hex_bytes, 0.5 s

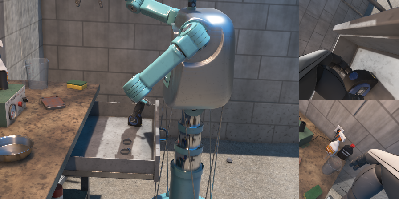R -290 200 1909, 0 100 0, -100 0 2, 96, tips 15 -12 123, 21 106 124, 4 106 125. L -37 745 1799, -24 97 9, -34 0 -94, 55, tips 15 -12 124, 21 -82 125, 4 -81 125. Camera 799, 2 34 94, 100 -5 0

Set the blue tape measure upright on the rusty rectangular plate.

80080080080080080000080080080080080080080080080080780289F80080080079C7FE7C98008008298007FF828800
